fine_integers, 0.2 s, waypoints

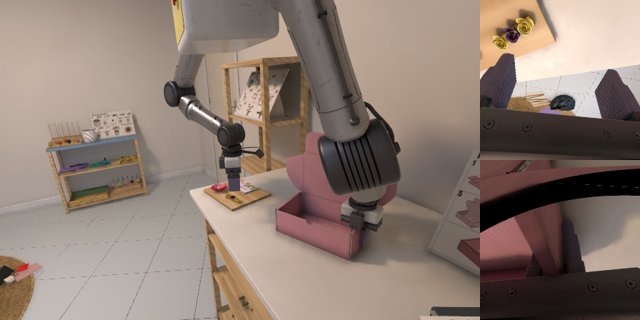R 332 -123 831, 0 0 -100, 53 -84 0, 9. L 53 199 928, 0 3 -100, -24 -97 -3, 94. Base. Camera -136 -646 1293, 23 92 -31, 96 -27 -7
33219,-12251,83059,30155,8744,-1,945,5257,19865,92792,-30926,3741,116,9400,0,0,0

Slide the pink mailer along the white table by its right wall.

34241,-11615,82859,30230,8480,-1,834,6850,23852,92592,-30505,6288,82,9400,-4,14,0
